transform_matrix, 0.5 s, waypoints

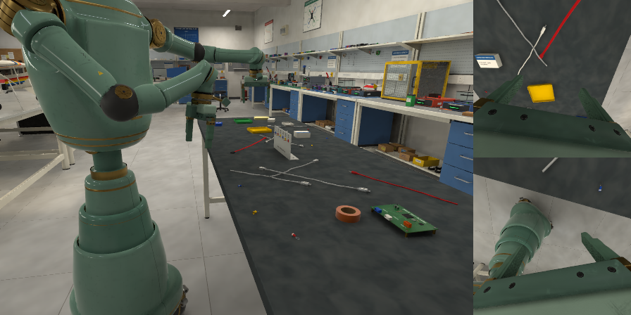R 356 37 128, -7 -12 -99, 86 -50 0, 110. L 351 656 200, -3 14 -99, -96 -28 -1, 110. Base. Camera 816 -790 354, -35 89 -29, 93 37 0
right matrix: 0.499 0.863 -0.071 0.356 0.855 -0.504 -0.117 0.037 -0.137 -0.002 -0.991 0.128; gripper: 0.110
left matrix: 0.275 -0.961 -0.030 0.351 -0.950 -0.277 0.141 0.656 -0.144 -0.010 -0.990 0.200; gripper: 0.110
base: 0.000 0.000 0.000

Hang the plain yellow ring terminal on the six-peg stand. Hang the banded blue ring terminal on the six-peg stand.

right matrix: 0.499 0.863 -0.071 0.356 0.855 -0.504 -0.118 0.038 -0.138 -0.002 -0.990 0.128
left matrix: 0.275 -0.961 -0.031 0.351 -0.951 -0.277 0.141 0.657 -0.144 -0.009 -0.990 0.199
base: 0.063 0.027 -0.104
